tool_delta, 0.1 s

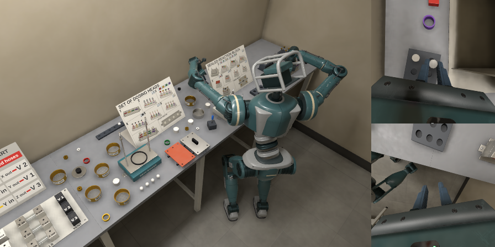R 699 1090 1539, 0 100 0, 33 0 94, 27. L 143 1220 1723, 39 88 25, 53 0 -85, 20. Base. Camera 2094, 0 71 71, 100 0 0

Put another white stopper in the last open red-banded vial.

R500500500 L482516467497500505492 B500500500
